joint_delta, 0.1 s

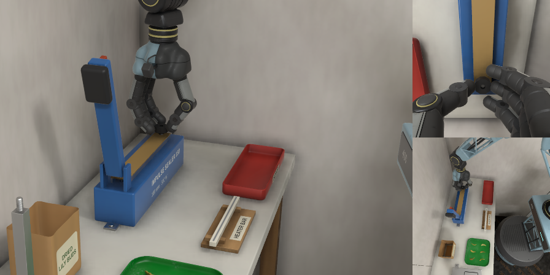R joints 20 33 -9 106 7 42 -20, 633 -287 932, 0 0 -100, 97 -23 0, 24, tips 0 -22 175, 30 16 177, 0 25 179, -30 15 176. Torso joints 489. Base. Camera 430 1016 1428, 8 -92 -37, -99 -10 3

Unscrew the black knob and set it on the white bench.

R554499567499445497284485t500510496i500500500m500487497r500500500 B500500500
